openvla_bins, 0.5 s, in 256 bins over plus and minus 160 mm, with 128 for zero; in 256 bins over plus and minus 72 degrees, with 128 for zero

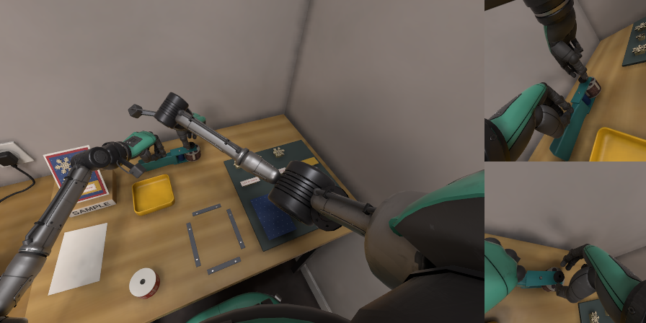R -173 -69 681, -4 65 76, 10 -76 65, 37, tips 15 21 124, 24 73 125, 7 72 126, -10 40 66, -21 40 59. L -269 -23 673, 11 35 93, -37 89 -29, 0, tips 16 -43 117, 25 -51 126, 4 -41 120, -10 -42 60, -22 -40 55. Base. Camera 558, 3 -65 -76

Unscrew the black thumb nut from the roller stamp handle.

128 134 135 128 130 130 97 128 128 128 128 128 128 128 128 128 128 128 128 128 128 128 128 128 128 128 128 128 0 128 128 128 128 128 128 128 128 128 128 128 128 128 128 128 128 128 128
